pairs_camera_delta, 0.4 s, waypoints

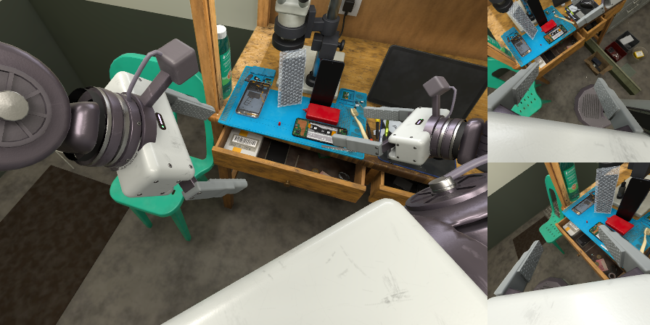R 223 -73 528, -63 -23 74, 72 -55 43, 104. L -33 -20 349, 54 5 84, 39 87 -31, 104. Camera 640, 0 -54 -84

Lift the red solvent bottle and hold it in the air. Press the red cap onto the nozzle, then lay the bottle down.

R: position x=+0 y=+6 z=+9 | L: position x=+0 y=+6 z=+9
